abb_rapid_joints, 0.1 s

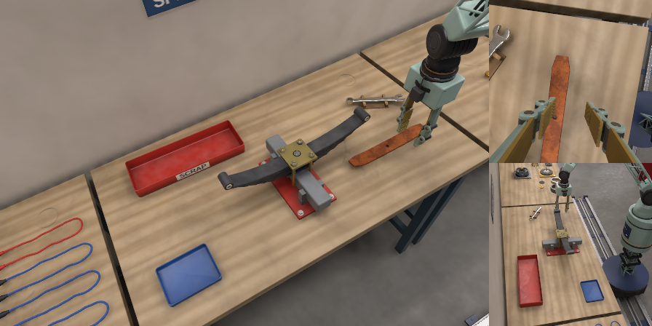R joints 20 38 116 0 26 71, 668 -233 81, 0 0 -100, -100 1 0, 62. Torso joints 158. Base. Camera 224 538 960, 57 -23 -79, -48 -87 -9
MoveAbsJ [20.0,37.7,116.3,-0.2,25.9,70.8], vmax, fine, tool0;
g_MoveTo 61.8;
Set_torso [157.8];
Set_base [0.0,0.0,0.0];

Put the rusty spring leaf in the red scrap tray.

MoveAbsJ [16.8,37.1,114.3,0.1,28.5,73.6], vmax, fine, tool0;
